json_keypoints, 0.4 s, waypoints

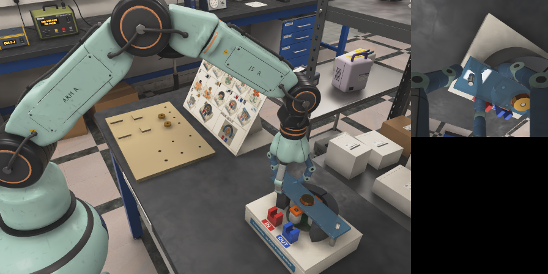R 451 -370 126, 1 0 -100, -28 -96 0, 57, tips 0 -34 146, 33 19 146, -31 19 146. Base. Camera -112 -650 691, 58 58 -58, 70 -72 -3
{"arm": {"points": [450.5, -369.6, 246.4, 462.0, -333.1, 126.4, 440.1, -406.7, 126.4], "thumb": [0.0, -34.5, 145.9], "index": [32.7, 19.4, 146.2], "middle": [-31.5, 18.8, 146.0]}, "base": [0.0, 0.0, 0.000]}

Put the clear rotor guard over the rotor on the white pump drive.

{"arm": {"points": [450.3, -369.4, 246.4, 463.0, -329.7, 126.3, 439.1, -410.1, 126.5], "thumb": [0.0, -39.1, 145.9], "index": [36.6, 22.0, 146.4], "middle": [-35.0, 21.2, 146.1]}, "base": [0.1, 0.2, 0.000]}
